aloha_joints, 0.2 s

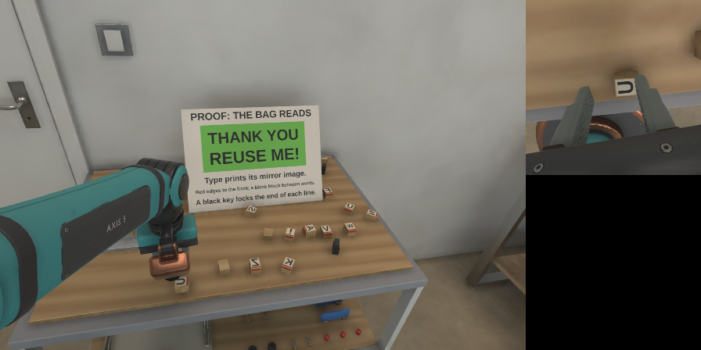R joints 13 -11 123 1 66 155, 514 -99 79, 3 1 -100, 20 -98 -1, 43. Camera 47 -225 631, 82 -11 -56, -9 -99 5
[0.223, -0.187, 2.153, 0.019, 1.150, 2.713, 0.39]

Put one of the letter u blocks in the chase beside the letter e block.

[0.257, -0.190, 2.173, 0.003, 1.156, 2.814, 0.39]
